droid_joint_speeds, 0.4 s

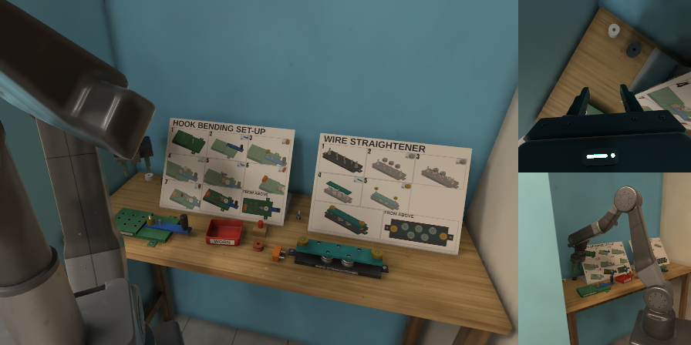R joints 5 26 83 0 51 -5, 595 -108 127, 33 -2 -94, 0 -100 2, 55. Torso joints 377. Base. Camera -418 -97 659, 80 -35 -50, -39 -92 1

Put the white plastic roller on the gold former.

[0.04, 0.46, -0.60, 0.05, 0.10, 0.01, 0.50, 0.000, 0.000, 0.000, 0.000]
